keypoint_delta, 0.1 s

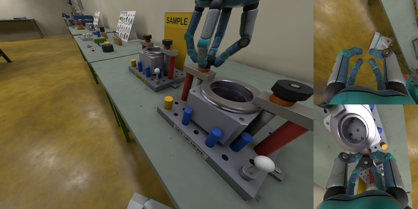R 100 69 216, 1 100 0, -79 1 61, 27, tips 0 -20 122, 20 0 122, 0 20 122, -20 0 123. L -349 -76 278, 0 100 0, 72 0 70, 24, tips 0 19 123, 19 0 123, 0 -19 123, -19 0 124. Base. Camera 1033, 0 66 75, 100 0 0

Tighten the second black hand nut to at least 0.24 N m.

R500499500474500500523499502t500521488i471500482m500471482r530500481 L500500500502500502496500496t500500500i500500500m500500500r500500500 B500500500
